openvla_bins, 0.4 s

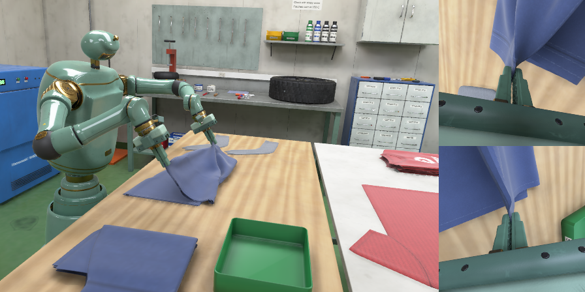R -184 58 1160, 45 87 22, 87 -37 -33, 3. L -27 -18 1591, 47 87 15, -86 42 28, 5. Base. Camera 525, 5 -96 -28

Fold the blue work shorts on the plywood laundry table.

101 142 138 126 129 124 0 111 135 134 127 129 124 0 128 128 128
